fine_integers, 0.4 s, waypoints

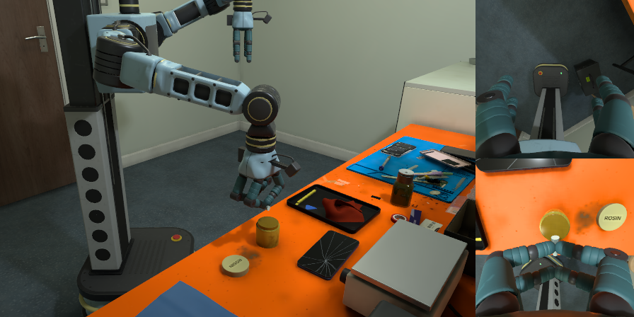R 419 -603 72, 0 0 -100, -69 -72 0, 0, tips 19 -6 109, 19 8 109, -19 6 107, -19 -6 107. L 410 -45 313, 0 0 -100, 0 -100 0, 112, tips 19 66 131, 19 -66 131, -19 -66 131, -19 66 131. Camera 343 -1276 465, 4 92 -39, 100 -4 1
41870,-60255,7240,29121,-11751,-14,0,1858,-641,10870,1857,787,10860,-1857,564,10750,-1857,-566,10750,40973,-4499,31333,-31398,-24,26,11170,1857,6610,13104,1857,-6607,13105,-1857,-6608,13104,-1857,6614,13101

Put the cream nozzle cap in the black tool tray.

47879,-55015,8010,25972,-18443,-3,8,1858,-154,10539,1857,74,10332,-1857,-7,10366,-1857,4,10366,40990,-4495,31325,-31409,-28,10,11170,1857,6611,13104,1857,-6607,13105,-1857,-6608,13104,-1857,6614,13101
